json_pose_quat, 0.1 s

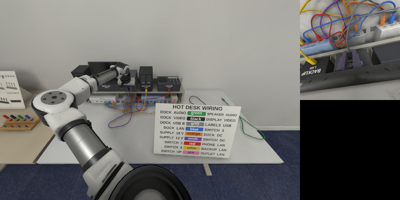R 874 159 153, 35 0 -94, 0 100 0, 15. Base. Head 0 43. Camera 251 0 623, 73 0 -68, 0 -100 0
{"arm": {"position": [0.874, 0.159, 0.153], "rotation": [0.178, 0.001, 0.984, 0.000], "gripper": 0.015}, "base": [0.000, 0.000, 0.000], "head": [-0.001, 0.751]}

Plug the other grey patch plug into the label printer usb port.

{"arm": {"position": [0.877, 0.159, 0.153], "rotation": [0.190, 0.000, 0.982, 0.000], "gripper": 0.000}}
